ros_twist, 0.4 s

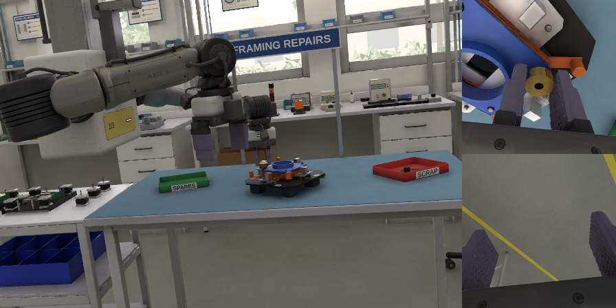R 470 -400 257, 0 0 -100, 47 88 0, 94. L 456 215 102, 0 0 -100, -100 -7 0, 26. Base. Camera 679 -1313 412, -20 96 -18, 98 19 -12

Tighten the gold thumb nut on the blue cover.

right_twist: {linear: {x: 0.000, y: 0.000, z: 0.000}, angular: {x: 0.00, y: 0.00, z: 0.00}}
right_gripper: {position: 0.094}
left_twist: {linear: {x: 0.000, y: 0.000, z: 0.000}, angular: {x: 0.00, y: 0.00, z: -1.51}}
left_gripper: {position: 0.000}
cmd_vel: {linear: {x: 0.000, y: 0.000}, angular: {z: 0.000}}
